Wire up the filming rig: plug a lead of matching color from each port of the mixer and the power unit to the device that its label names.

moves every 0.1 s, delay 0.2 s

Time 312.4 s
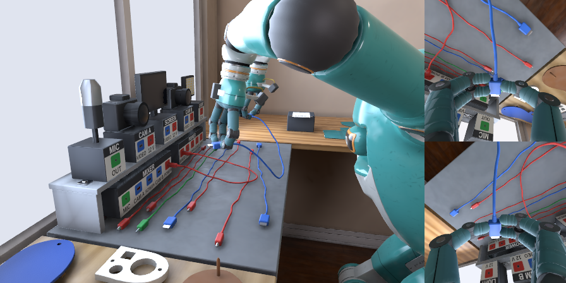C515 R528547498486598513434500425014t500483629i512514630m488514631e579487551 L504547412481598496521501402014t500516629i512485630m488485630e526492340

R479498494500484500500t500520487i500481487m500482490 L480512520501520500500e490507514
R475500495500484500500 L474520522501519500500
R473500496499484500500 L470525523500518501500
R475500496499486500500 L468529521500516501500
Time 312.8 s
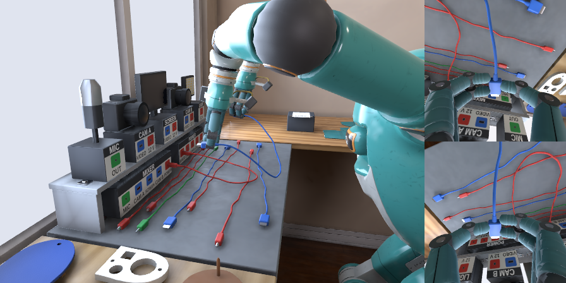C515 R520546494483598510453501412014t500483629i512514630m488514631e575488549 L497550421482598502492501400014t500516629i512485630m488485630e522493346

R480500497500489501500 L468531518500513500500
R489500498500493501500 L469531514500508500500
R496500499 L472530510
L477527507
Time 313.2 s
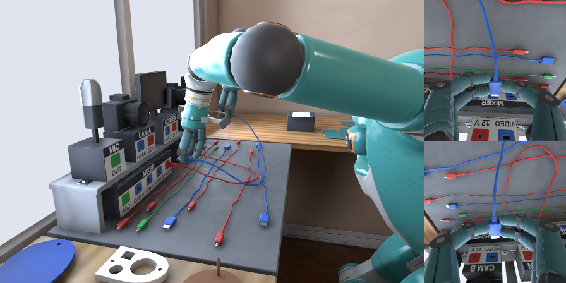C515 R510545493482598506471500404014t500483629i512514630m488514631e570491546 L483563430483598506471501404014t500516629i512485630m488485630e516501354

L481524505e495511511
L485519504e497507508
L490515503
L495508501
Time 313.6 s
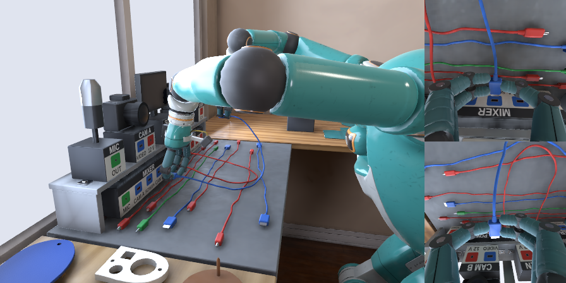C515 R510546493482598505472500404014t500483629i512514630m488514631e570491545 L473574433483598506470501405014t500516629i512485630m488485630e513508361

hold
hold
hold
L494500503500500501500
Ri500480486 L488500504501500502500
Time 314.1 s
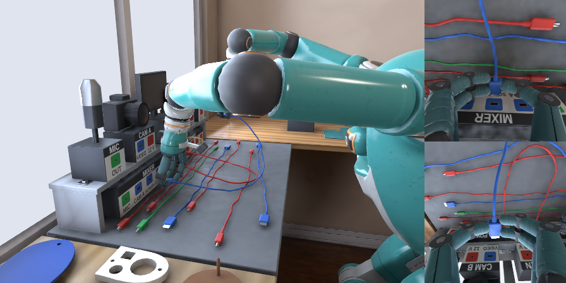C515 R510545493481598505472500404014t500483629i512514630m488514631e570491545 L471577433483598507470501405014t500516629i512485630m488485630e512510363

L487501505
L489500503
L492500503500500501500
L493500502
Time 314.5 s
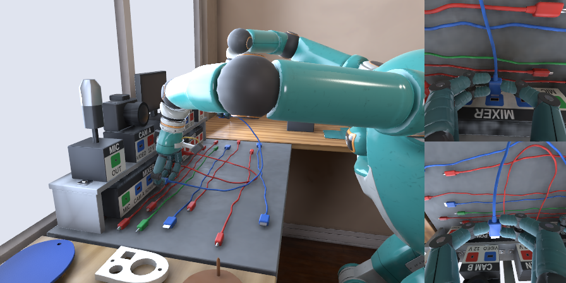C515 R510546493481598505472500404014t500483629i512514630m488514631e570491545 L467577435481598508470501405014t500516629i512485630m488485630e512511365

L494501502
L493501502
L491501502
L489501502
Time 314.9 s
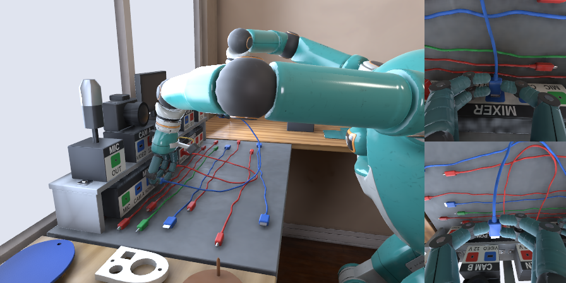C515 R510545493481598505472500404014t500483629i512514630m488514631e570491545 L465577436480598507470501405014t500516629i512485630m488485630e511511367

L491501503
L490501503i500518490
hold
hold
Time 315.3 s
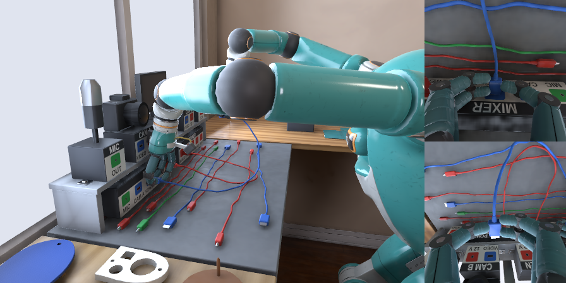C515 R510545493481598505472500404014t500483629i512514630m488514631e570491545 L463577436480598507470501405014t500516629i512485630m488485630e511512368

L495501501
L497501501
L497501501
L497501501
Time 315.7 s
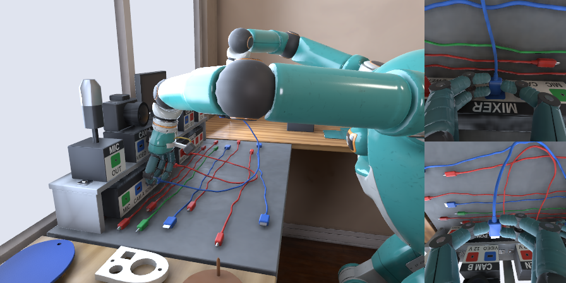C515 R510545493481598505472500404014t500483629i512514630m488514631e570491545 L463577436480598507470501405014t500516629i512485630m488485630e511512368

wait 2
L499501500t500489493i500510495m500510495
L500500500t500501500i500501500m500501500
Lt500502500i500499500m500499500
Lt500503500i500497500m500497500
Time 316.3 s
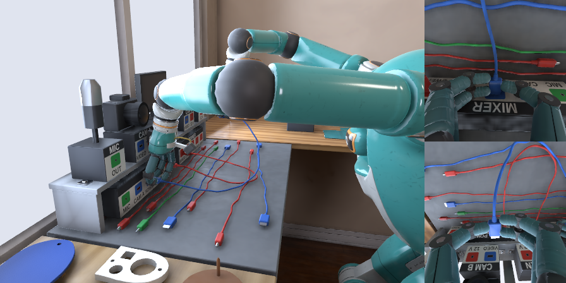C515 R510545493481598505472500404014t500483629i512514630m488514631e570491545 L463577436480598508470501405014t500516629i512485630m488485630e511512368

Lt500503500i500496500m500496500
Lt500505500i500494500m500494500
Ri500480484
R500500498 L501499500t500502500m500497500
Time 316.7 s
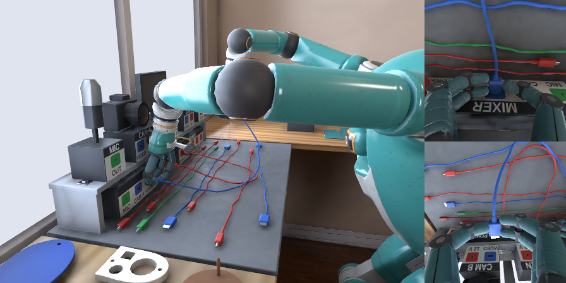C515 R510546493481598505472500404014t500483629i512514630m488514631e570491545 L463577436480598508470501405022t500520629i512482630m488482630e511512368

R496499489e493495490 L503493499
R490497477 L507486498
R485495463500499500500 L513481496
R481495453499499500500 L519479494
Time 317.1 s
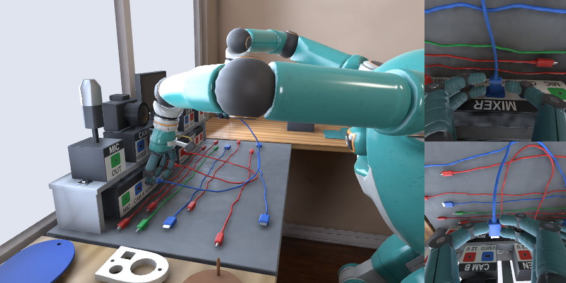C515 R508545490482598505472500404014t500483629i512514630m488514631e569490544 L464575436480598508470501405028t500523629i512478630m488478631e511511367

R479495449499499501500e474497457 L527477491500498500500e507482482
R476497452499499501500e477498456 L531479488500495500500e509482480
R471503466 L523486486500490499500
R465510481 L510494486500484499500
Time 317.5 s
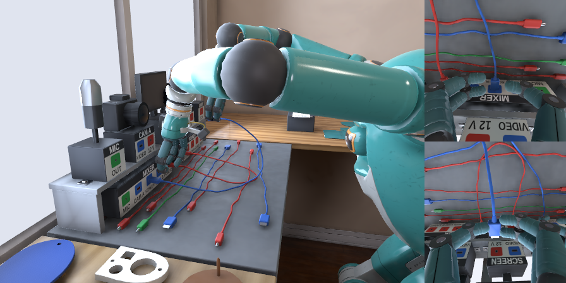C515 R500543470481598504473499404014t500483629i512514630m488514631e558489529 L473566433479598507472501404028t500523629i512478630m488478631e513505361

R464515496499500501500 L502500487500481499500
R468516505 L499500487500481499500
R476513507 L500500486500481499500
R484510505 L500500487500481499500
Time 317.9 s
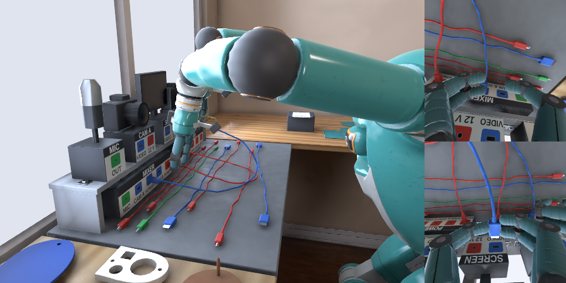C515 R485547464481598503473498404014t500483629i512514630m488514631e550493514 L477564427479598503495501400028t500523629i512478630m488478631e515502356

R492505502 L500501487500482500500
L499501486500482500500e502496497
L500501486500481499500
L500500486500481499500
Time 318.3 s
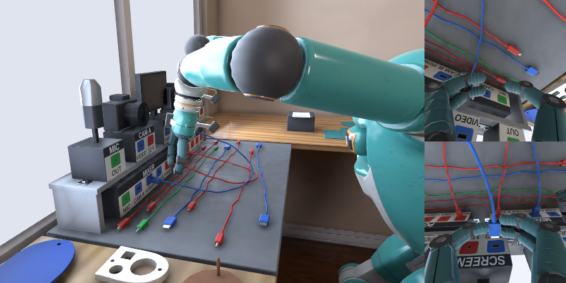C515 R479551465481598503474498404014t500483629i512514630m488514631e548498511 L477564421480598497523501403028t500523629i512478630m488478631e516502354

L500501486500481500500
L499500487500481500500
R500500500 L499500487500481500500
L500501486500481499500
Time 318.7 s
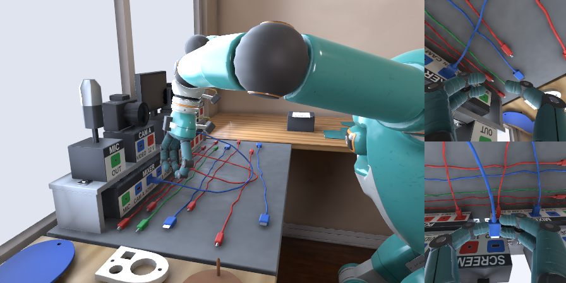C515 R479551465480598503474498404014t500483629i512514630m488514631e548498511 L477564414482598491549501413028t500523629i512478630m488478631e517501352

L500502486500482499500
L499504486500482500500e502497497
L499506486500481500500e502499496
L500508485500481500500e502501495
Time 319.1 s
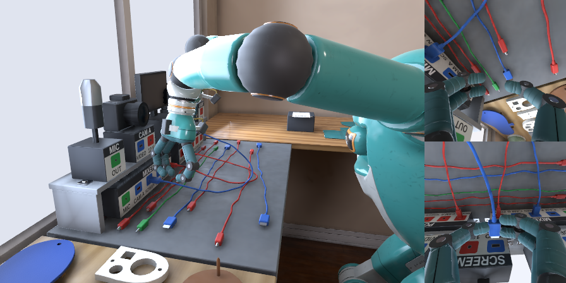C515 R479551465480598503474498404014t500483629i512514630m488514631e548498511 L477565408486598487571501430028t500523629i512478630m488478631e518501350

L500511484500481499500
L500511485500482499500
L500510487500483500500
L500509488500485500500
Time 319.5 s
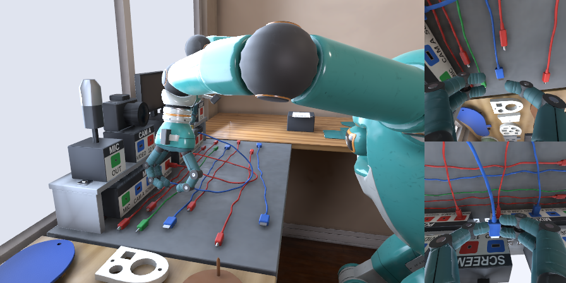C515 R479551465480598503474498404014t500483629i512514630m488514631e548498511 L477569401492598483590500456028t500523629i512478630m488478631e519502347

L499507491500489500500
L499504494500493500500
L500502497
hold
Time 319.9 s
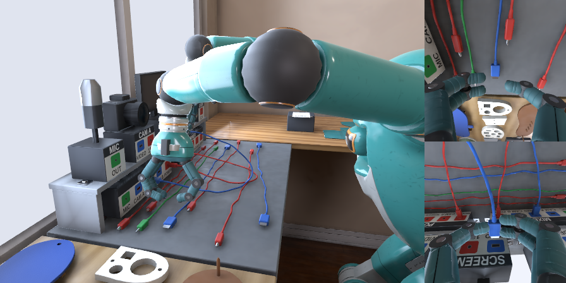C515 R479551465480598503474498404014t500483629i512514630m488514631e548498511 L477572397494598482596500471028t500523629i512478630m488478631e519503346

hold
hold
R494500501
R488500503501500501500
R487501503
